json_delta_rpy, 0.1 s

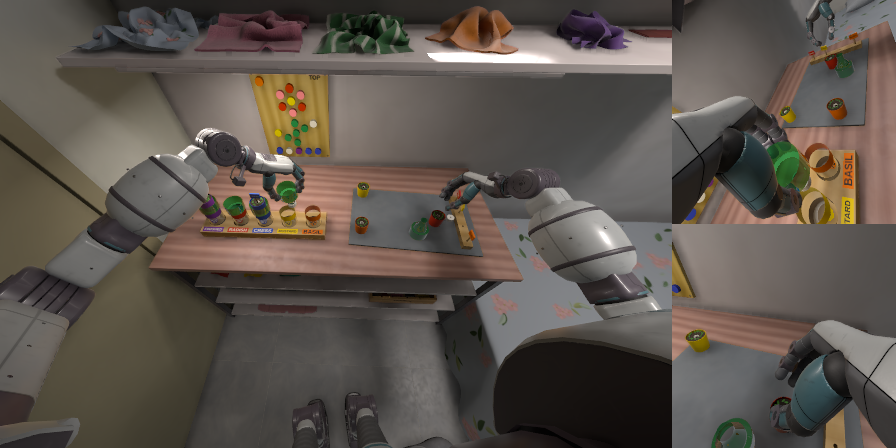R 616 -499 148, 8 47 -88, 96 -27 -6, 37, tips 21 29 153, 34 86 155, 9 87 154. L 682 71 214, 7 -8 -99, -41 91 -10, 57, tips 21 -19 153, 34 -96 155, 9 -96 155. Base. Head -8 53. Camera 121 -11 746, 60 -9 -80, -15 -99 0

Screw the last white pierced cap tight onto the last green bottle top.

{"right": {"position": {"x": 2.6, "y": -14.7, "z": -15.4}, "rotation": {"roll": -6.0, "pitch": 0.5, "yaw": 2.1}}, "left": {"position": {"x": 2.7, "y": 4.0, "z": -8.2}, "rotation": {"roll": 0.9, "pitch": 1.0, "yaw": 2.0}, "grip": 0.35}}
